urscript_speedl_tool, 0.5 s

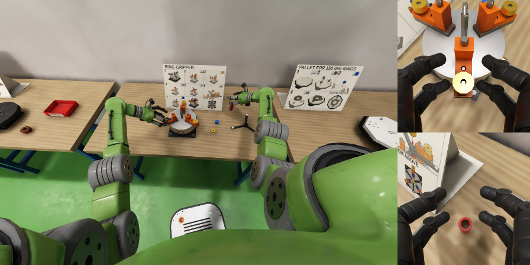R 238 636 713, -47 62 63, 80 0 60, 40, tips 18 -28 147, 18 28 147, -18 28 146, -18 -28 147. L -193 592 503, 67 66 34, 45 0 -89, 43, tips 18 29 146, 18 -30 147, -18 -25 145, -18 25 145. Base. Camera 740, 0 83 56, 100 0 0

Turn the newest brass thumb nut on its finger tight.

speedl(in_tool([0.000, 0.000, 0.000, 0.00, 0.00, 0.00]), a=5) # right
rq_move(174) # right
set_thumb([0.000, 0.000, 0.000]) # right
set_index([0.000, 0.000, 0.000]) # right
set_middle([0.000, 0.000, 0.000]) # right
set_ring([0.000, 0.000, 0.000]) # right
speedl(in_tool([0.024, -0.001, -0.021, 0.01, -0.07, 0.01]), a=5) # left
rq_move(174) # left
set_thumb([0.000, -0.004, 0.002]) # left
set_index([0.000, 0.006, 0.000]) # left
set_middle([0.000, 0.003, 0.003]) # left
set_ring([0.000, -0.002, 0.003]) # left
set_base([0.000, 0.000, 0.000])
